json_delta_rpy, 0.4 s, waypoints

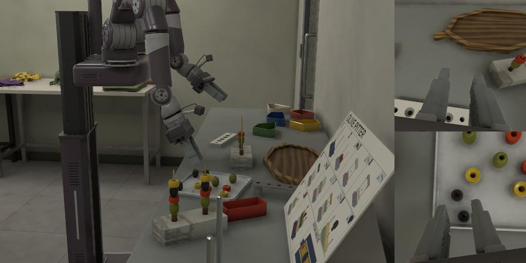R 325 -496 923, 46 -10 -88, -20 -98 0, 29. L 428 -103 1050, 74 -35 -57, -44 -90 -1, 28. Base. Camera 310 -1877 1347, 1 97 -24, 100 -1 0

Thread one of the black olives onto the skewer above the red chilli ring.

{"right": {"position": {"x": -0.3, "y": -0.7, "z": -20.1}, "rotation": {"roll": -0.1, "pitch": 0.1, "yaw": 0.0}}, "left": {"position": {"x": 0.0, "y": -0.2, "z": -0.1}}, "base": {"forward": 0.1, "left": 0.0, "turn_left": 0.0}}
